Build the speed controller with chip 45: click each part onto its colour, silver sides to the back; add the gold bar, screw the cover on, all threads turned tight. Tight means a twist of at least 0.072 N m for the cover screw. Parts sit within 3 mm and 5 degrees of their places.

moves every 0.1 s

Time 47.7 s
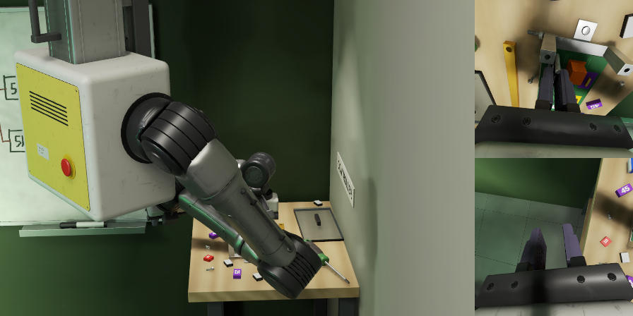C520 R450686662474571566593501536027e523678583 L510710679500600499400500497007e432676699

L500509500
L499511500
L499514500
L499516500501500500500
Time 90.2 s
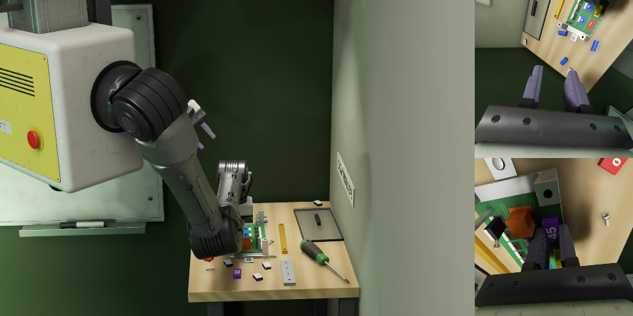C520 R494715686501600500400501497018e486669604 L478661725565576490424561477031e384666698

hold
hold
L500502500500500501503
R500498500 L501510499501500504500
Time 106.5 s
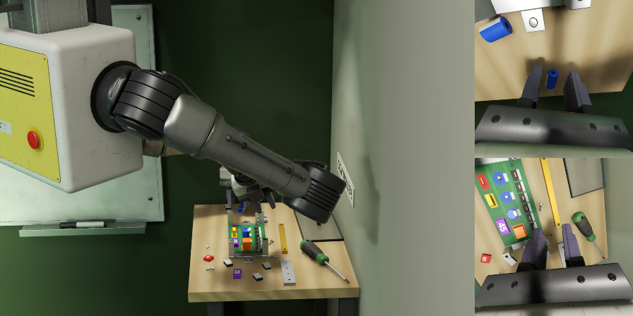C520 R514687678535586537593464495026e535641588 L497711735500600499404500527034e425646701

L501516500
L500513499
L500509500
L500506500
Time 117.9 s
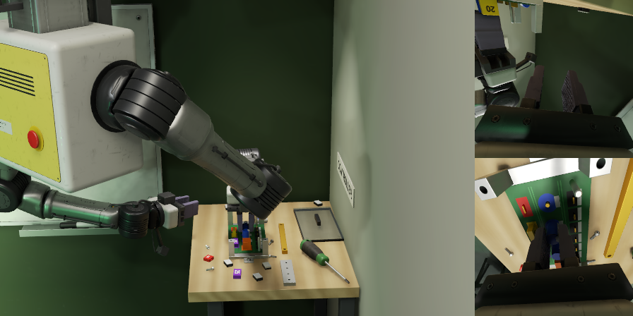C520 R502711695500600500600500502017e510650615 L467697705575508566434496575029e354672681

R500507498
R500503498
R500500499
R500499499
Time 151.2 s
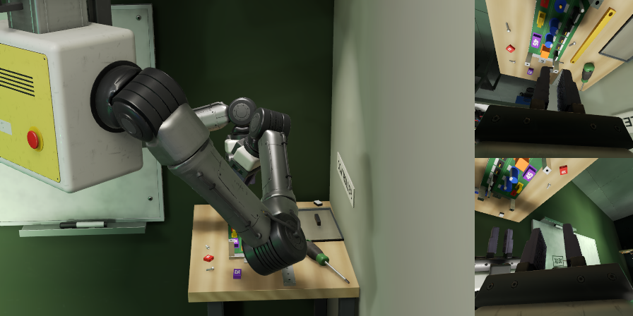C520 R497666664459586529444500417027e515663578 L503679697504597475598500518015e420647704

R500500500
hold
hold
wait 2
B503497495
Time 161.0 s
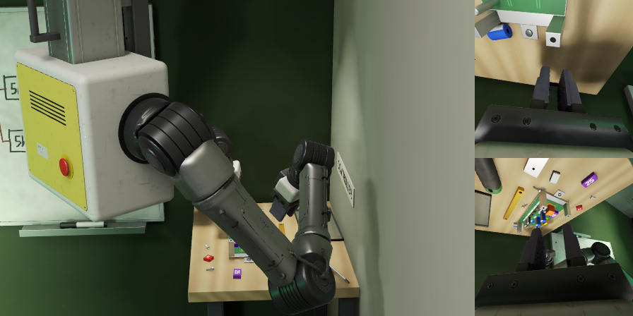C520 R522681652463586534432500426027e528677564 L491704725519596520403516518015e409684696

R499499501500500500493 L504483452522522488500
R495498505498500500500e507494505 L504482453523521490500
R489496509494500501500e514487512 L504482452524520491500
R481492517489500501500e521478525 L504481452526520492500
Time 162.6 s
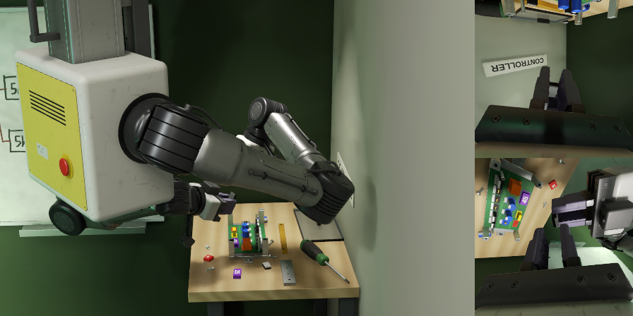C520 R497670674459591491433463436020e541647603 L492683672568537564439479576015e394690684

R498503499
R496506498
R494510498
R493512498500501501500
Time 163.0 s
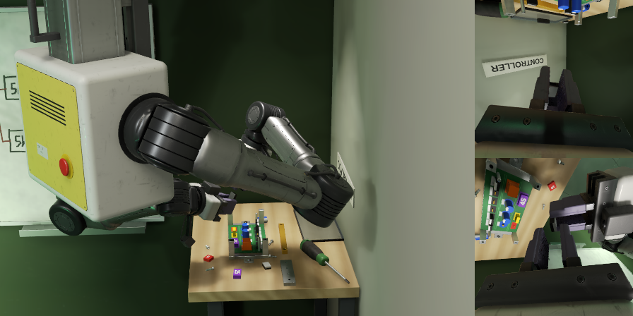C520 R495673674459591491433463436020e540649602 L492683672567537564439479576015e394690684

R494512498
R495510498
R497507499
R498504500
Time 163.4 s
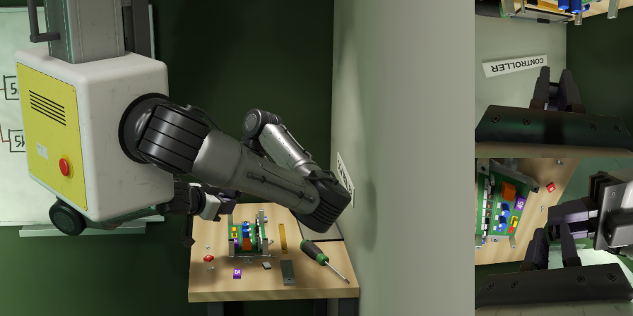C520 R493677673458590492433463436020e539651601 L492683672567537564439479576015e394690684

R499502500
hold
R500500500500500500480
hold
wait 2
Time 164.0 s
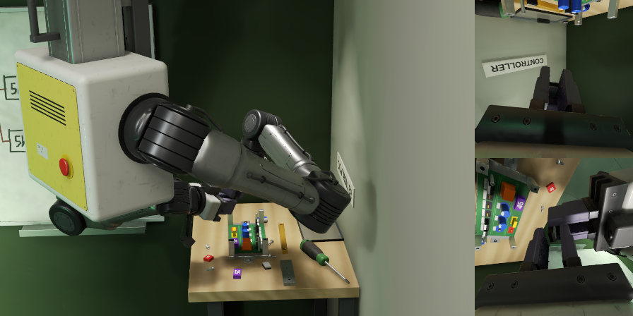C520 R493677673458590492433463436017e539651601 L492683672567537564439479576015e394690684

hold
hold
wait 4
L500501500500500500512
hold
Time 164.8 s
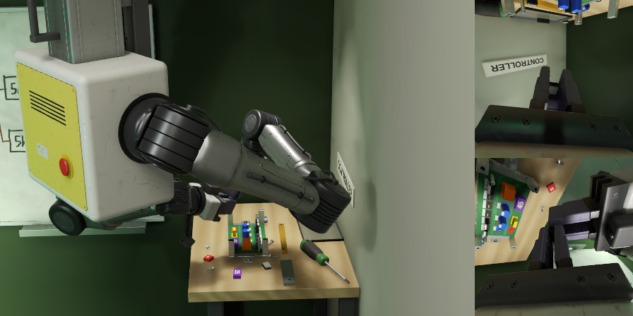C520 R493677673458590492433463436007e539651601 L492683672568536564439479576015e394690683

hold
R500500500
hold
hold
R501498500 L499499499
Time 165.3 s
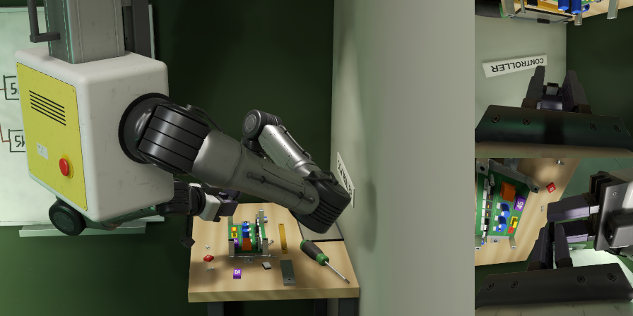C520 R493677673458590492433463436007e539651601 L492683672568537564439479576027e394690683

R502496500 L497497497
R504493502501498499500 L493496493
R506492503503494499500 L489494489
R507496505506487499500 L489494489
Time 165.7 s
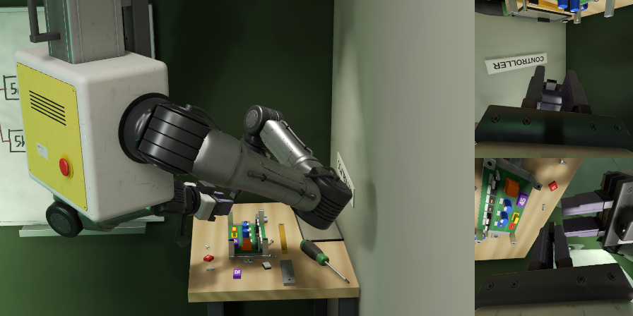C520 R495674674459591492436465431007e540650602 L489681669568537564439479576027e393690682

R507504506510480498500 L491495491
R507510508512474497500 L495497495
R507513509513470497500
R507514510513469497500
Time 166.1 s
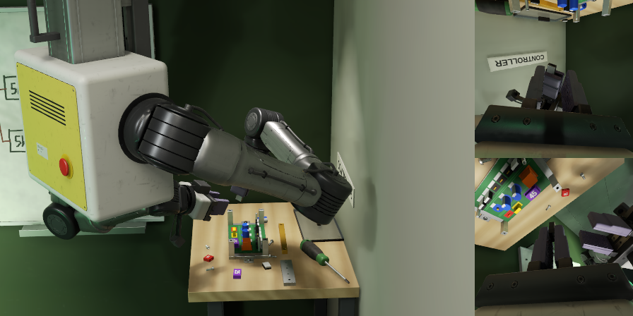C520 R498679677466594493467481408007e540648604 L487680667568537564439479576027e391691680

R506515510513468496500 L500500500
R506515510512468496500
R506515510511468496500
R507514509510468496500
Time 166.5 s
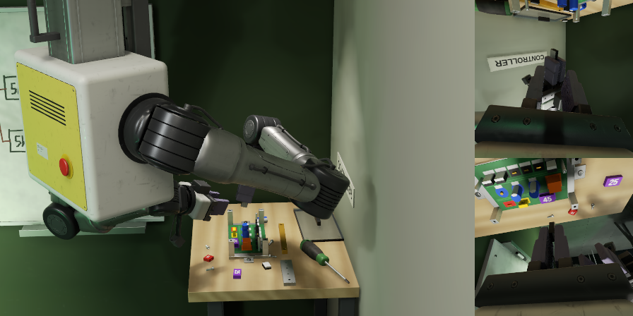C520 R501685681474596495511498401007e539646606 L487680667568537564439479576027e391691680

R507514509510467496500
R507515509509467496500
R506515510508467495500
R506514510507467495500
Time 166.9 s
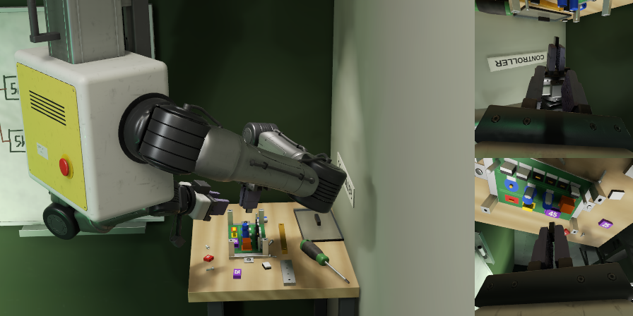C520 R503691685483598496555506417007e538644609 L487680667568537564439479576027e391691680

R507514510507467495500
R507514509506466495500
R506514509506466495500
R506514509505466495500
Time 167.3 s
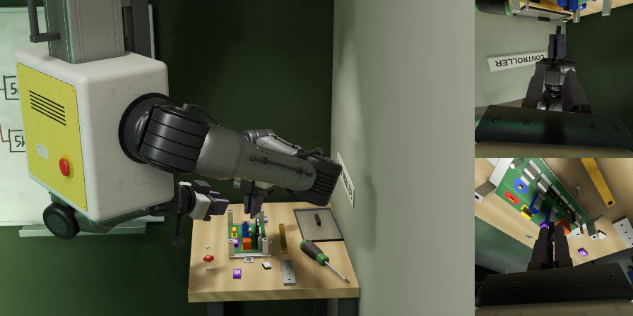C520 R506697689491600498588507453007e537643613 L487680667568537564439479576027e391691680

R507514509504466495500
R507514509503468495500
R506515508502472495500
R504516506502478496500
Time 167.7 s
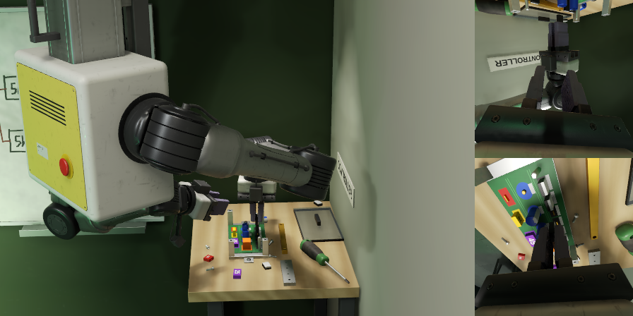C520 R509703692499600499600501495007e534641616 L487680667568537564439479576027e391691680

R502516504501487498500
R501515501500494499500
R500511500
R500506500
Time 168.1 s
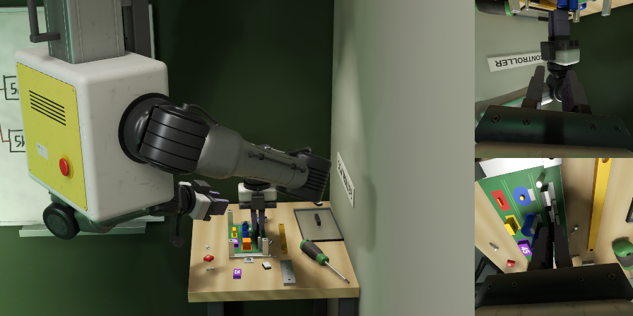C520 R509709693500600500600500503007e532643617 L487680667568537564439479576027e391691680

hold
hold
hold
R500501500
R500502500
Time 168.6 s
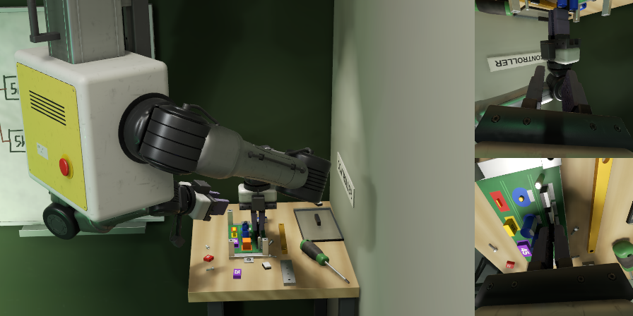C520 R509709693500600500600500503007e532643617 L487680667568537564439479576027e391691680

R500505500
R500506500e499500501
R500508500e498501501
R500511500e497503501
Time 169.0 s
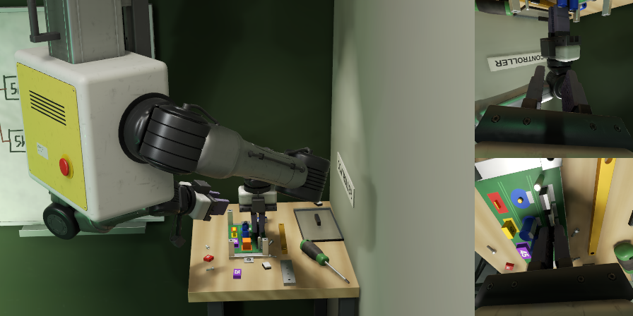C520 R509710693500600500600500503007e532643617 L487680667568537564439479576027e391691680

R500514500
R500516500
R500517500
R500515500500501500500
R500512500
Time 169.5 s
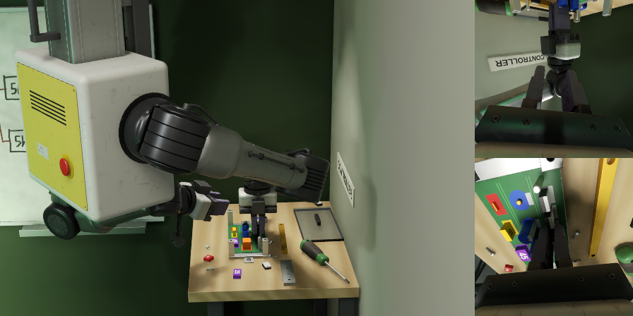C520 R509712693500600500600500503007e531644618 L487680667568537564439479576027e391691680

R500508500
R500504500
R500500500
hold
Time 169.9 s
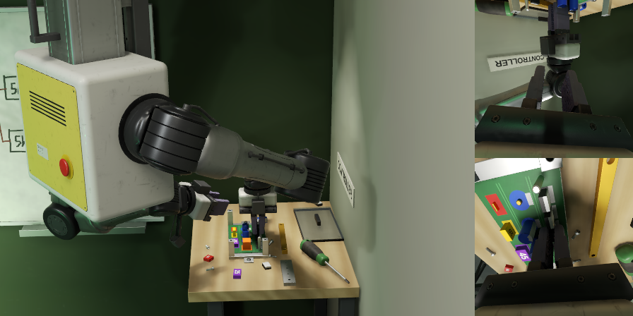C520 R509712693500600500600500503007e531644617 L487680667568537564439479576027e391691680

R500499500
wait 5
R500498500
hold
hold
R500498500500500500510
R500498500500500500508
hold
hold
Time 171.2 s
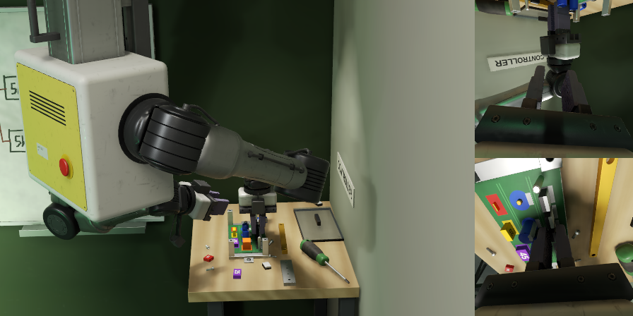C520 R509711693500600500600500503015e531644617 L487680667568537564439479576027e392691680

R500499500
hold
R500499500 L500502500500501503504
R500496500 L499505500499502507500
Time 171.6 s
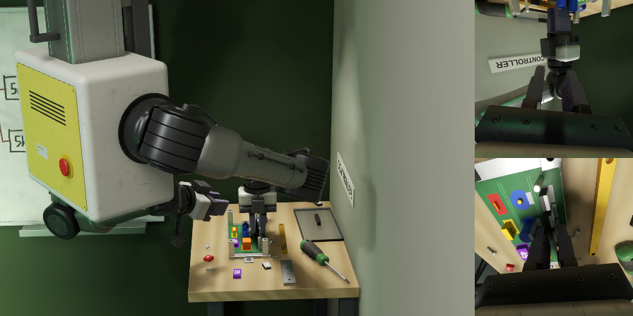C520 R509711693500600500600500503015e532644617 L487681667567539563440477577029e392691680

R500491500 L498509501498505513500e504497508
R500485500 L497515501497509521500e506496512
R500483500 L495519501496512526500e507495514
R501485500 L494521501495514528500e508495514
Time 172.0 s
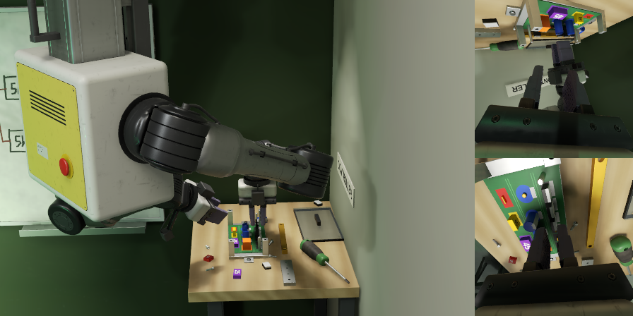C520 R509705693500600500600500503015e533641617 L485687668560560553460465585031e394690684

R500491500 L494522500494516529500e509494516
R500496500 L494522500494518528500e510494517
L493521500492520527500
L493520500491520525500
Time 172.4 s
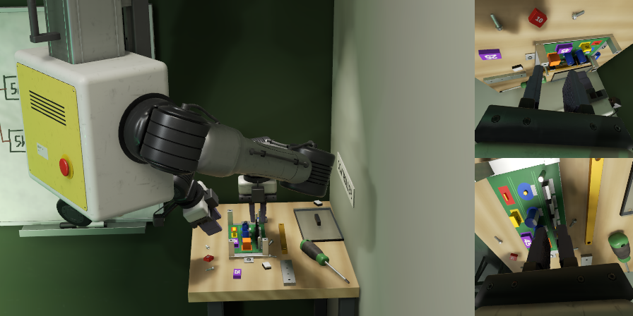C520 R509703693500600500600500502015e534640617 L482696668542585533499464593031e397687691

L493520499490521524500
L493520499489522523500
L492519499487523521500
L492518499487522519500
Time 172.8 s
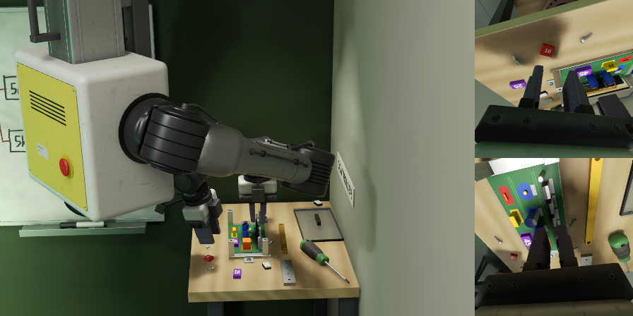C520 R509703693500600500600500502015e534640617 L479704668519598509537484591031e400684697

L494515499488519515500
L496511499491514511500
L498506499494508506500
hold
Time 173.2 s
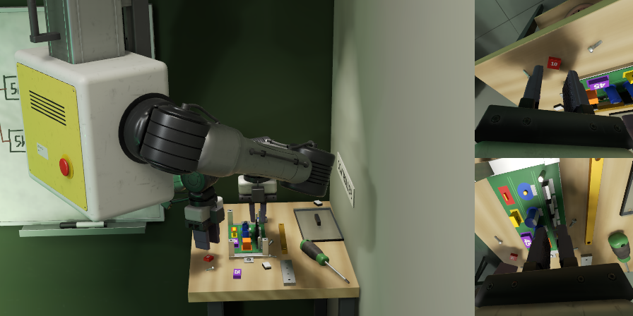C520 R509703693500600500600500502015e534640617 L478708667506600496554500584031e403682701

hold
hold
L500503500
L500508500
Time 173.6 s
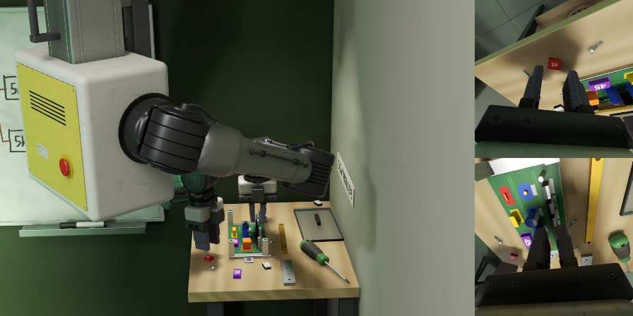C520 R509703693500600500600500502015e534640617 L478709667506600496554500584031e402682701

L500514500501500500500
L500517500
L500517500
L501514500
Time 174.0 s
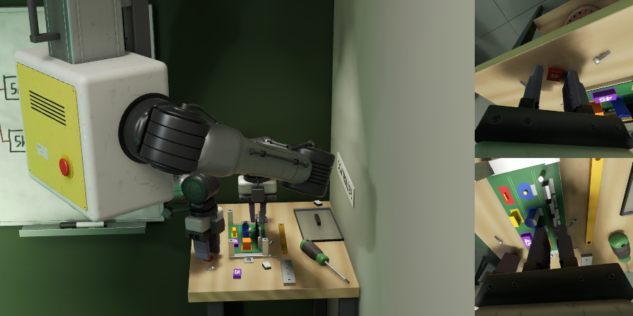C520 R509703693500600500600500502015e534640617 L478715667506600497554500584031e401682700

L501509500
L501505499
hold
hold
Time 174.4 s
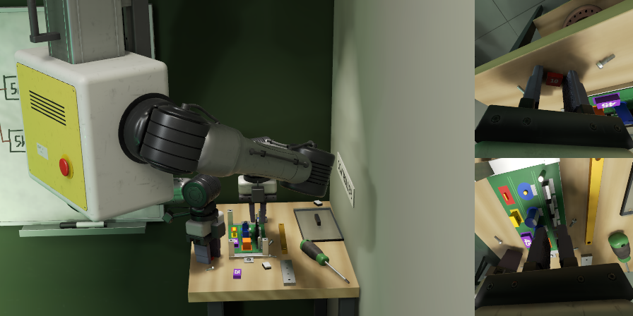C520 R509703693500600500600500502015e534640617 L478717667506600497554500584031e401683699

L500500500500500500482
hold
hold
hold
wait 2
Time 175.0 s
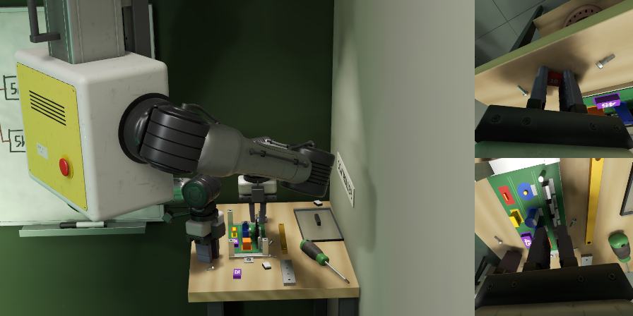C520 R509703693500600500600500502015e534640617 L478717667506600497554500584019e401683699

hold
hold
L499498501
L498497501
L496496503
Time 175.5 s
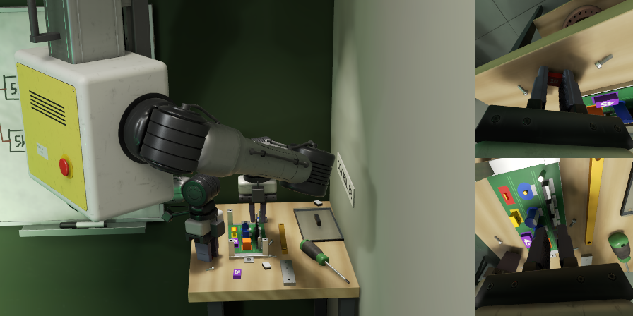C520 R509703693500600500600500502015e534640617 L478717667506600497554500584019e400683699

L493497504
L492500505
L493503504
L496503502
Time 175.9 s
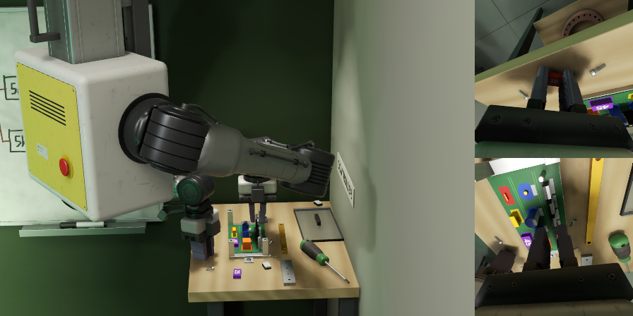C520 R509703693500600500600500502015e534640617 L475717669506600497554500584019e397682701

L498502501
L500502500
hold
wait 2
L500500500500500500513
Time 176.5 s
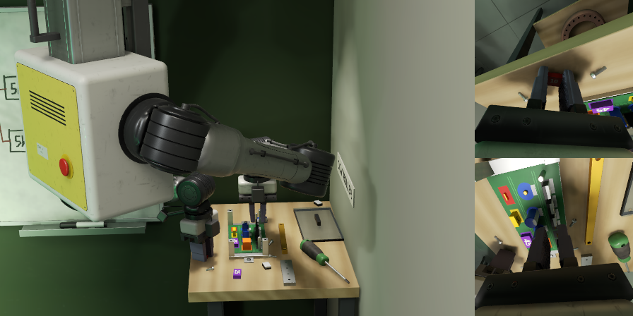C520 R509703693500600500600500502015e534640617 L475717669506600497554500584019e397682701

hold
hold
hold
hold
hold
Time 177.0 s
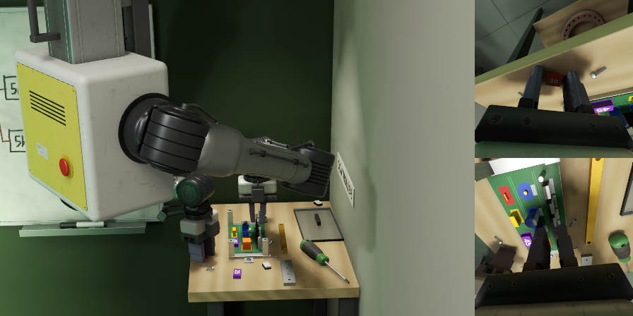C520 R509703693500600500600500502015e534640617 L475717669506600497554500584032e397682701

R499499499500502500521 L500498500
R497497497500507500500 L500495500
R493494493500516500500 L497490501
R489490489500525500500 L492484500
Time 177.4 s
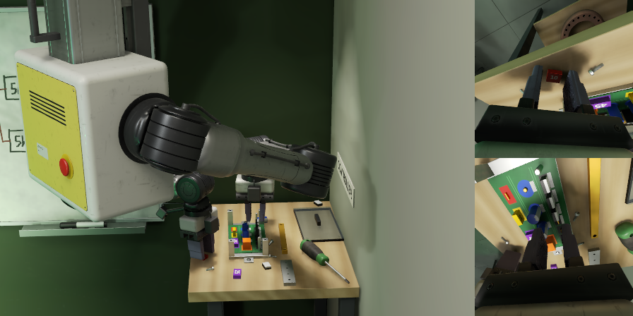C520 R507701691500600500599500487028e535640616 L474714670506600497554499584032e397681701

R485489487500531500500 L484481499
R483490485500534500500 L475483498
R483493484500535501500 L468491498
R483495485500535501500 L465502498
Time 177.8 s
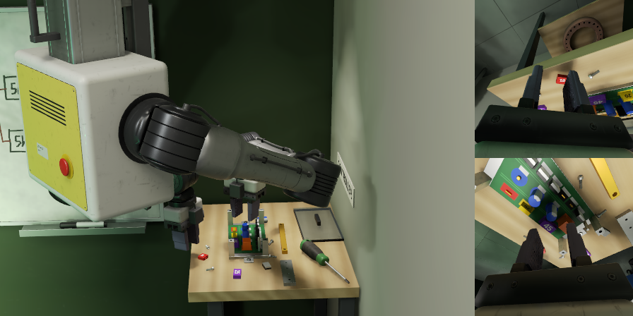C520 R500697685499600500582501442036e536643612 L463709669506600497554499584032e389679704

R483497485500535500500 L465516498
R483499485500535500500 L466529498
R483501484500535500500 L471532498
R483503484499536500500 L479527498
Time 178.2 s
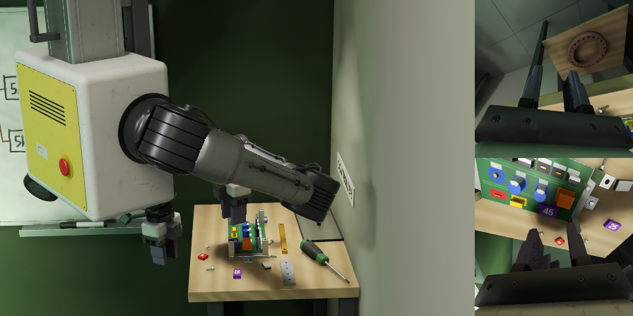C520 R493697679500600501544501410036e535650609 L450720668506600497554500584032e375675704

R484506485499536500500 L489517499
R484508485500535500500
R484511485500535500500
R484513484500535500500
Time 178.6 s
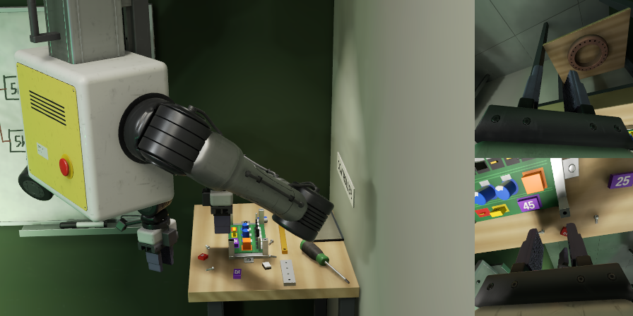C520 R486701673500600500494500400036e531658604 L449723668506600497554500584032e371674704

R484515485500535500500 L500500500
R484516485500534500500
R486515488500528501500
R490511491499520500500
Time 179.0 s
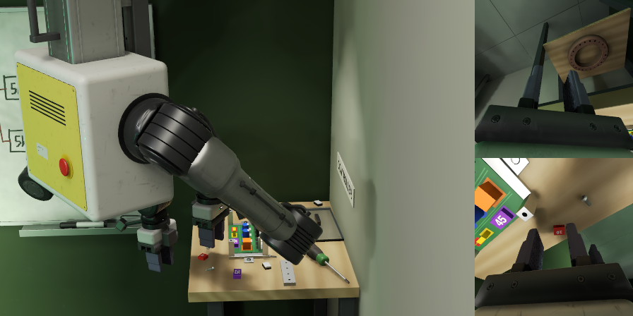C520 R480707667499600500452500412036e525668599 L449723668506600497554500584032e371674704

R495507495499512500500
R498502498500505500500
hold
hold
